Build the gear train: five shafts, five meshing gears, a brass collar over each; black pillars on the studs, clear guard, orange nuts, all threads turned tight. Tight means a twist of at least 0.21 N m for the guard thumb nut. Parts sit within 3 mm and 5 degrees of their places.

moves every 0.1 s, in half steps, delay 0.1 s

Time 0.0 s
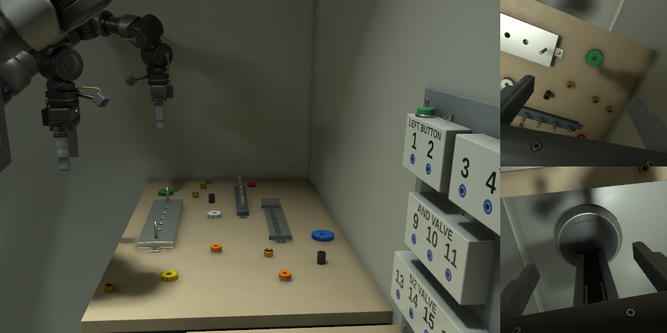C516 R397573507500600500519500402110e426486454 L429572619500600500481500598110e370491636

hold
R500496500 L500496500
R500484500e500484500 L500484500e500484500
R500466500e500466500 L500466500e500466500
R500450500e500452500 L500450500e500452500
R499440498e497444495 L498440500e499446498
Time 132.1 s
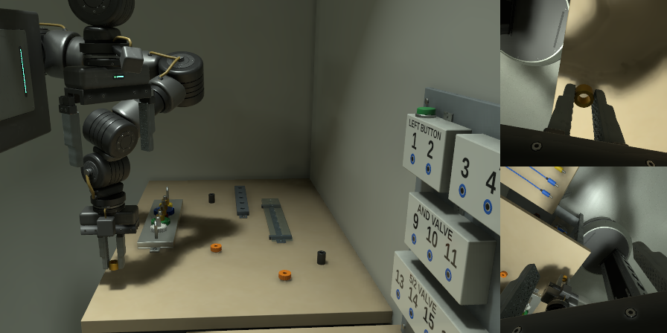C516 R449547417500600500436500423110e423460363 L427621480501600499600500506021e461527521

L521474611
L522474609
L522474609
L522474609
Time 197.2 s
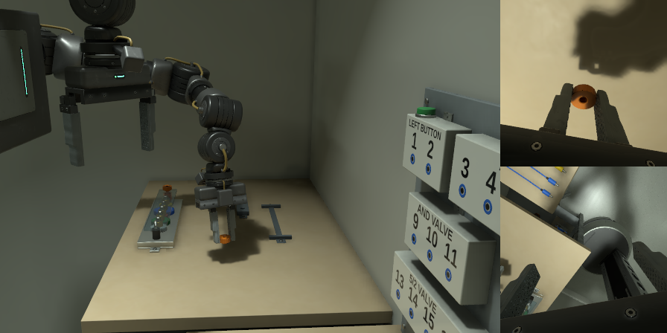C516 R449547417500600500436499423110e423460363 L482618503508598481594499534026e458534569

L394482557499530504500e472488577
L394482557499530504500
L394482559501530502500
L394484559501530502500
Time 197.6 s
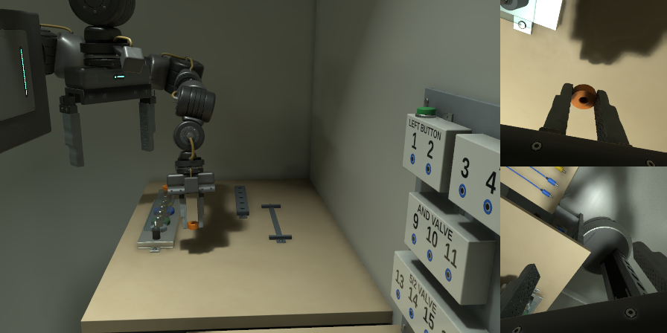C516 R449547417500600500436500423110e423460363 L463614514504598480599499515026e453531584

L396484558501528502500
L399484557501528502500
L421498544501522502500
L447516528501516502500
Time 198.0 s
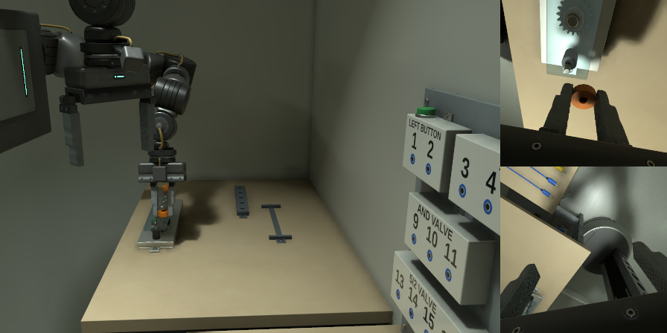C516 R449547417500600500436500423110e423460363 L444610524501598480600499497026e446530596

L474522512
hold
hold
hold
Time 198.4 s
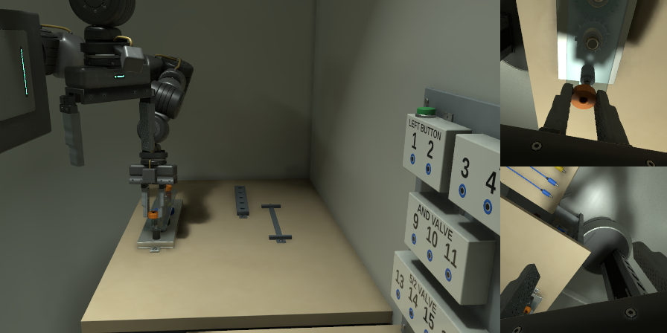C516 R449547417500600500436499423110e423460363 L439613527499598480600500492026e444532599

hold
L502502499
L507506498
L505512497
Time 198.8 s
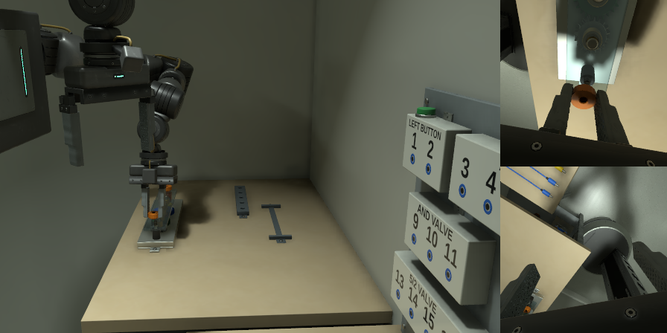C516 R449547417500600500436500423110e423460363 L439613527499598480600500492026e444532599

L502516499
L498516500
L500514500
L500510500
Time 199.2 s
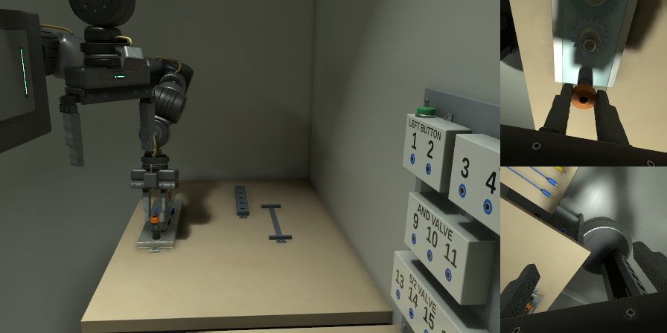C516 R449547417500600500436500423110e423460363 L440616526499598480600500492026e443534598

hold
hold
L498502500500500500515
hold
hold
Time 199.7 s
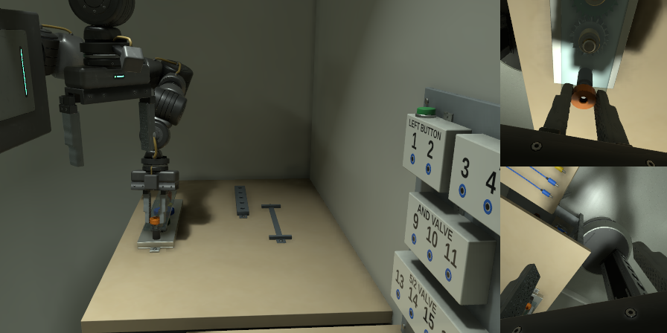C516 R449547417500600500436500423110e423460363 L440617526499598480600500492026e443535599

L500500500
L500500500500498500500
L500500500504482501500
L500500500508460502500e520488478
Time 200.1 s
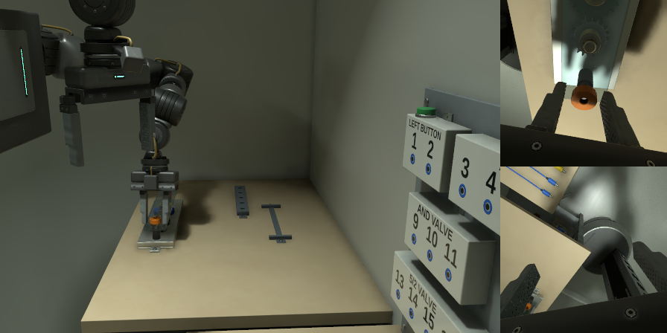C516 R449547417500600500436500423110e423460363 L440617526499598480600500492041e443535598

L500498500514432502500e541470453
L500498500518412503500e557450430
L500498500519400507500e558444418
L500500500518398511500e550448420
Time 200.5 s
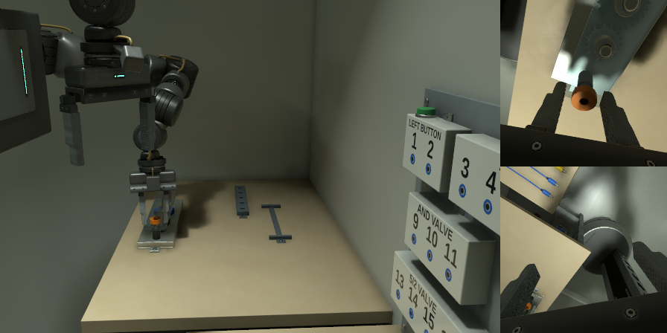C516 R449546417500600500436499423110e423460363 L440617526503599488595500530041e449531591

L502500500514414510500
L500500502510436509460
L499500504505464505500
hold
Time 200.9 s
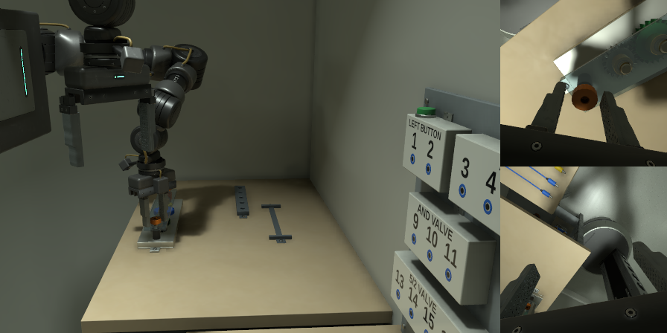C516 R449547417500600500436500423110e423460363 L440617526501600499564500577041e456524580

hold
hold
hold
hold
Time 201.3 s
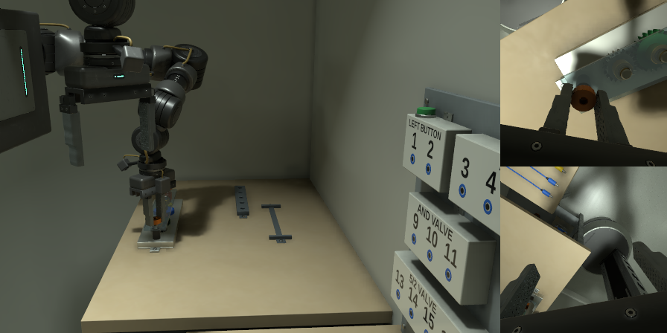C516 R449547417500600500436500423110e423460363 L440617527500600500559500581026e457524579

hold
hold
hold
L500502500500544500500e503492497
L500502498500588500500
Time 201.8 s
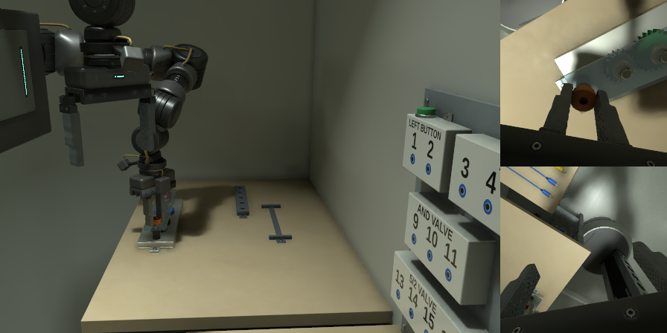C516 R449547417500600500436500423110e423460363 L440617527500600500560500580026e457524579

L500502498500620500500
L500502498500622500500
L499502498500624500500
L499502498500624500500
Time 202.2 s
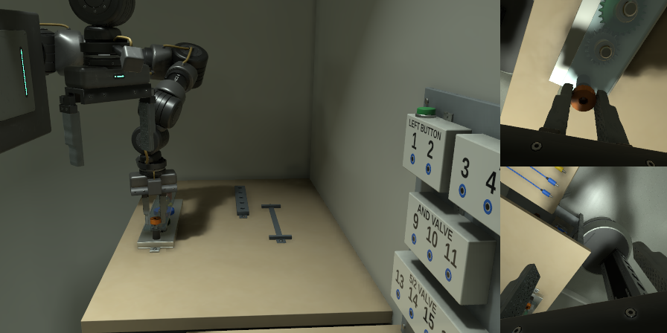C516 R449547417500600500436499423110e423460363 L440617527500600500598500519026e457523579

L499502498500624500500e502496499
L499502498500624500500
L499502498500624500500
L496502499500622500500
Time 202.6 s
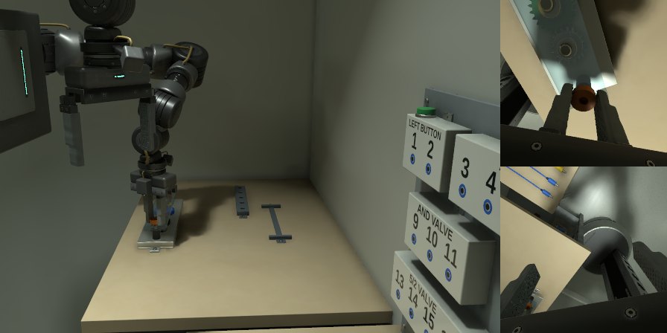C516 R449547417500600500436500423110e423460363 L440617527500600500581500442026e457523579

L496502499500622500500e501498496
L496502499502622500500
L496502499502622500500
L496502499500624500500
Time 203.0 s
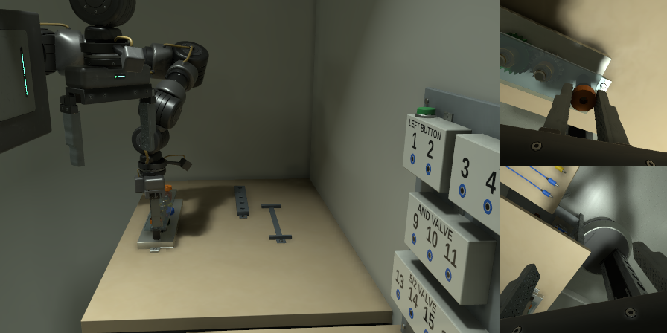C516 R449547417500600500436499423110e423460363 L440617526501600500515500401026e457522578

L496502499500624502500e500498500
L496502501502624500500
L496502501502622500500
L496502501502622500500
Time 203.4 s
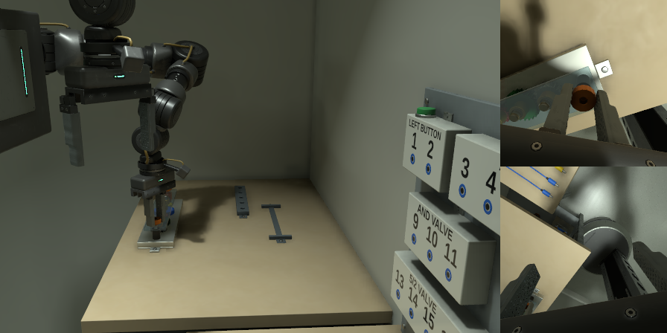C516 R449547417500600500436500423110e423460363 L440617526501600500439500421026e457522578

L498502501500624500500e500498500
L498502501500624500500
L498502501502624500500
L498502501502622500500
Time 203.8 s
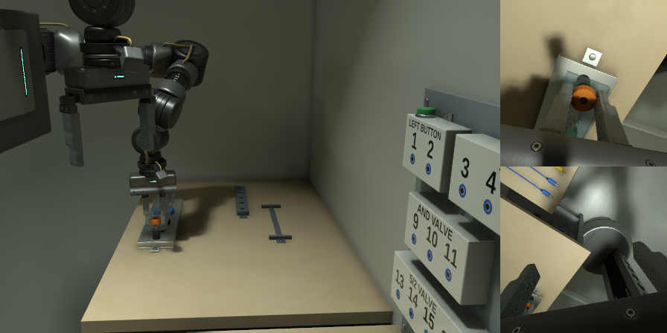C516 R449547417500600500436500423110e423460363 L440618526500600500401500489026e457522578

L498502501500624500500e500498498
L500502502500622500500
L500502502500624500500
L500502502500622500500
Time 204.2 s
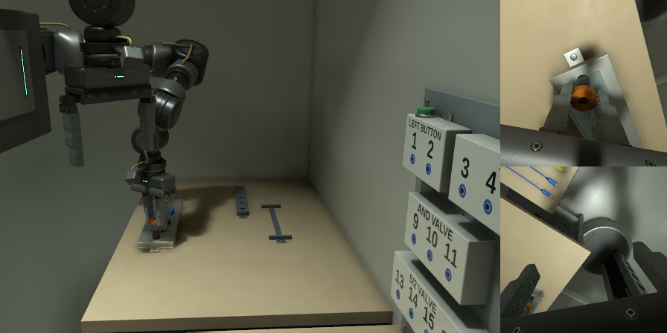C516 R449547417500600500436500423110e423460363 L440618526500600500423500564026e457521578

L500502502502622500500e503498497
L500502502500616500511
L500502502500578500500
L500502500500536500500
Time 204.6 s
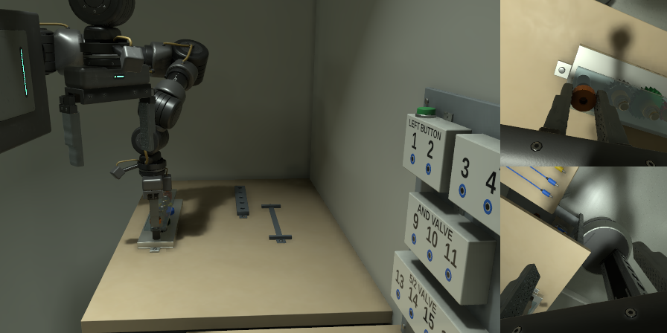C516 R449547417500600500436500423110e423460363 L440618526500600499490501599026e457521578

hold
L500500500500492500500
L500500500500456500500
L500500500500416500500e501496496
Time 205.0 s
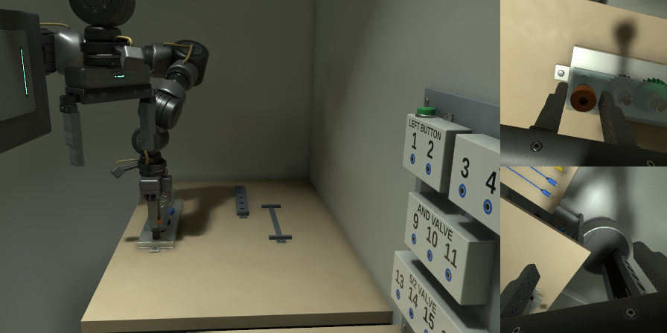C516 R449547417500600500436500423110e423460363 L440618526500600500494500600037e457521578

L500500500500388500500
L500498500500382500500
L500498500500380500500
L500500500500380500500
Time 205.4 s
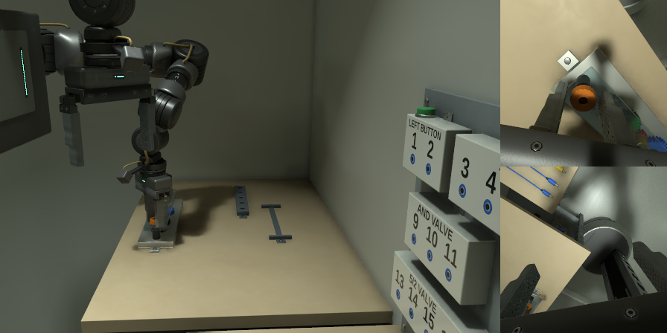C516 R449547417500600500436500423110e423460363 L440618526500600500431500573037e457521578

L500500500500380500500e500500500
L500500500500382500500
L500500500500382500500
L498500500500382500500
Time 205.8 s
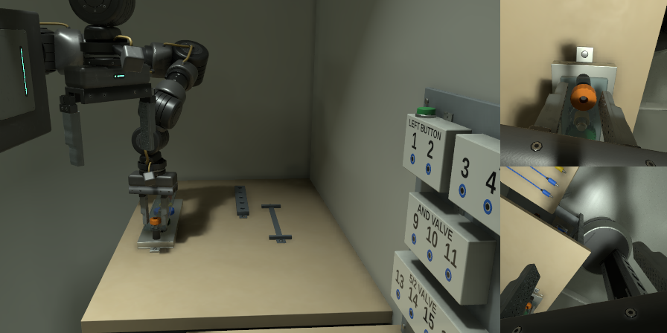C516 R449547417500600500436500423110e423460363 L440618526500600500400500503037e457522578

L500500500500380500500e500500498
L500500500500380500500
L500500500500382500500
L500498500500380500500
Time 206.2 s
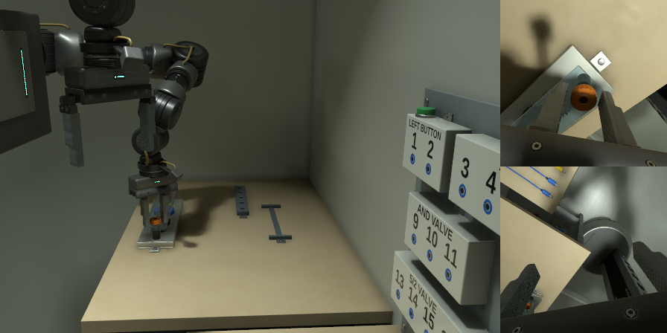C516 R449547417500600500436499423110e423460363 L440618526500600500427500432037e457522578

L500500500500380500500e500500500
L500500500500380500500
L500500500500382500500
L500500500500382500500
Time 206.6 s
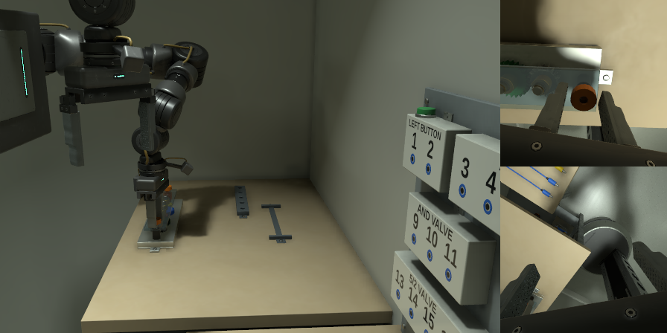C516 R449547417500600500436500423110e423460363 L440618526500600500497500400037e457522578

L500500502500382500500e500498500
L498500500500382500500
L498500500500380500500
L498500500500380500500
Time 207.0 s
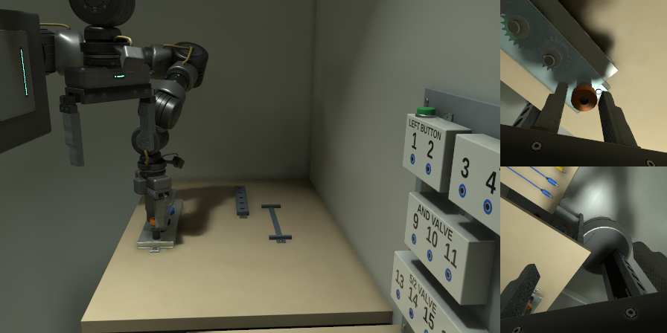C516 R449547417500600500436500423110e423460363 L440618526500600500568500426037e457523579

L500500500500380500500
L500500500500382502500e500498502
L500500500500380502500
L500500500500380500500
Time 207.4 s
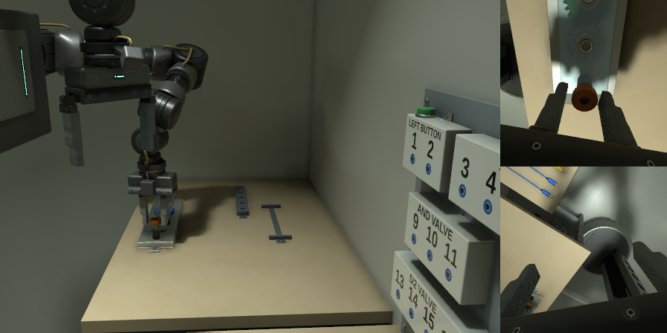C516 R449547417500600500436500423110e423460363 L440618526500600500600500495037e457524579

L500500500500382500500
L500500500500380500500
L500498500500380500500e500498498
L500500500500388500500
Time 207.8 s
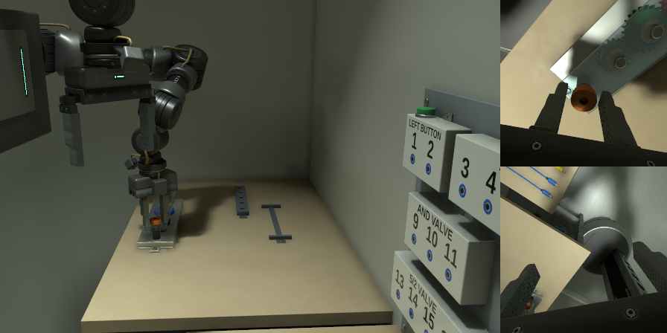C516 R449547417500600500436500423110e423460363 L440618526500600500574500567037e456524579

L500500500500424500500
hold
L500498500500492500500
L500498500500500500463
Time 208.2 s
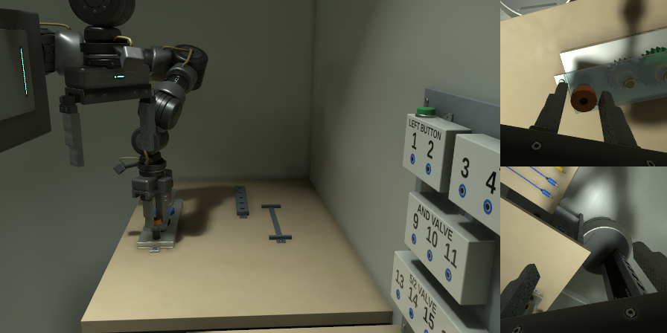C516 R449547417500600500436500423110e423460363 L440618526500600500539500592037e457524579

hold
hold
hold
hold
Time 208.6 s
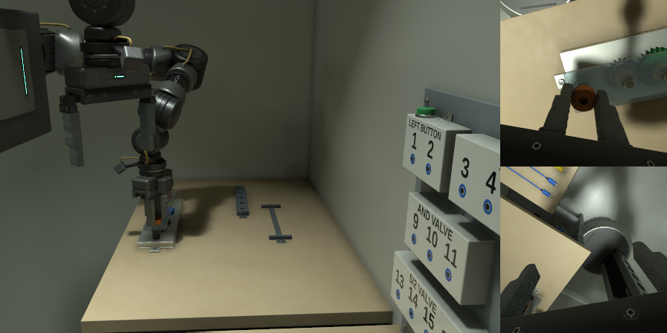C516 R449547417500600500436500423110e423460363 L440618526500600500539500592026e457524579

hold
L500500500500544500500
L500500500500586500500
L500500500500616500500e501496496
L498500500500618500500
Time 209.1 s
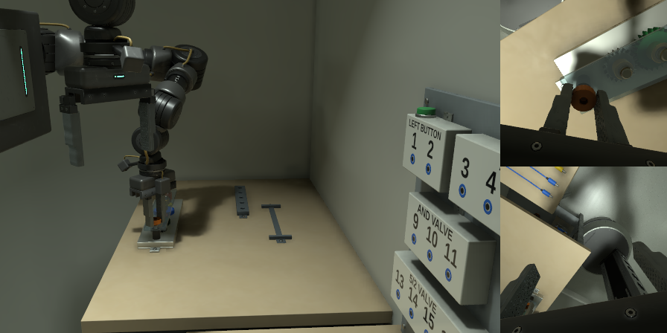C516 R449547417500600500436500423110e423460363 L440618526500600500568500574026e456524579

L498500500500620500500
L498500500500618500500
L498500500500620500500e502494499
L498500500500620500500
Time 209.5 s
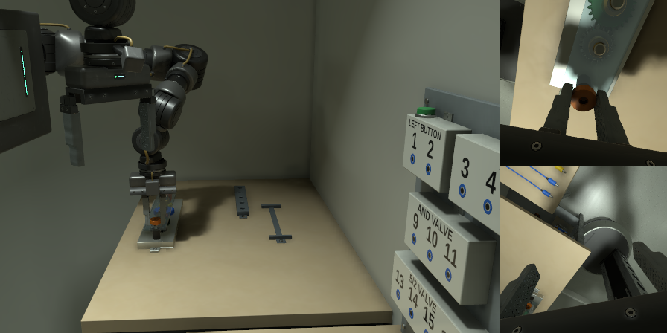C516 R449547417500600500436499423110e423460363 L440618527500600500600500505026e457524579

L498500500500620500500
L498500500500618500500
L498500500500618500500e501498496
L498500500500620500500
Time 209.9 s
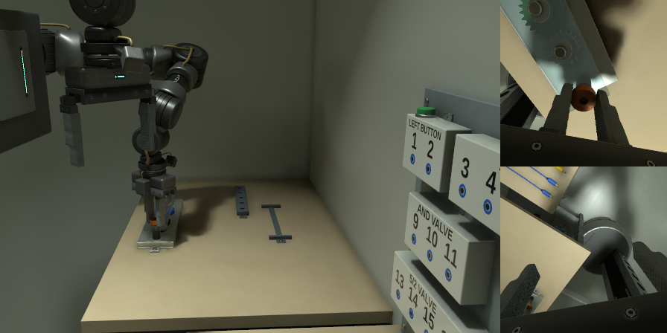C516 R449547417500600500436499423110e423460363 L440618527500600500574500433026e457523579

L498502500500620500500
L498502500500620500500
L498502500500618500500e502496499
L498502500500618500500
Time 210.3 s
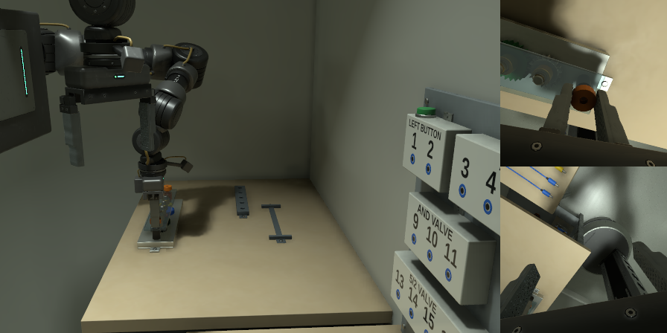C516 R449547417500600500436500423110e423460363 L440618526500600500505500400026e457523579

L498502500500620500500
L498502501500618500500
L498502501500620500500e500498498
L498502501500618500500
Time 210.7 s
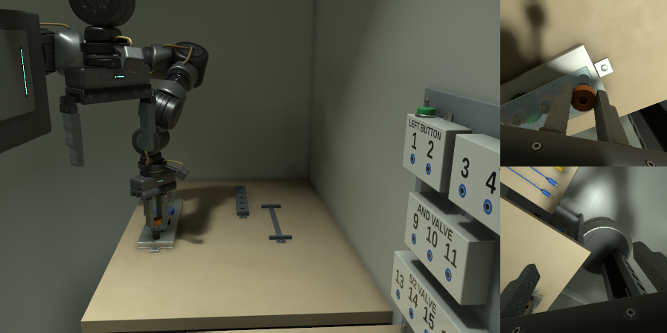C516 R449547417500600500436499423110e423460363 L440618526500600500434500425026e457523578

L498502501500620500500
L498502501500620500500
L498502501500620500500e502496499
L498502501500620500500
